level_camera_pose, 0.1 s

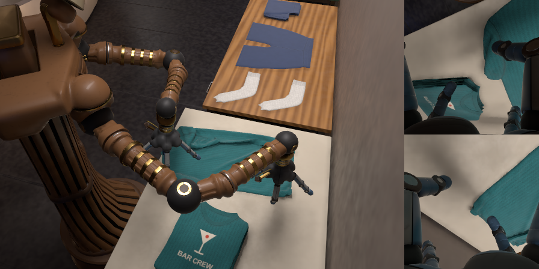R 299 1173 828, 0 100 0, 20 0 98, 100, tips 0 -59 179, 146 0 157, 0 60 179, -144 0 160. L -158 1161 964, -7 99 -13, -14 12 98, 100, tips 0 60 179, 145 0 159, 0 -60 179, -143 0 160. Base. Camera 2131, 0 72 70, 100 0 0
R575793457500600500520500598100t500500500i500500500m500500500r500500500 L461790491493599487486512598100t500500500i500500500m500500500r500500500 B500500500

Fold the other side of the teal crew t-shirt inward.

R575795458500600500520500598100i501500500r497500497 L460791490493599489472508596100i502500499r496500497
